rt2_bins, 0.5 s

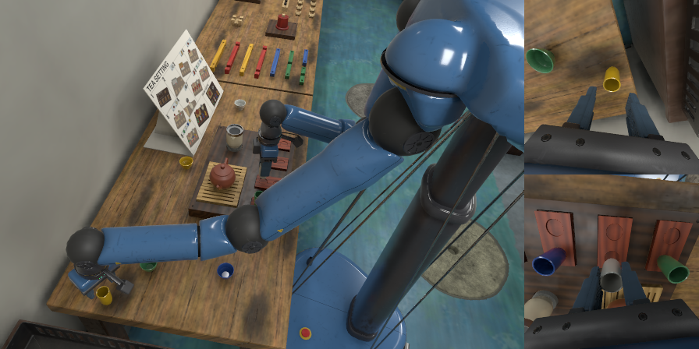R 380 -56 110, 3 1 -100, -44 90 0, 31. L 618 469 100, 20 -7 -98, 32 95 0, 46. Base. Camera 161 761 985, 18 -66 -73, -94 -34 8

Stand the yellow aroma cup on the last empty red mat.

0 128 129 122 126 132 128 187 128 128 128 128 128 128 130 128 128 128
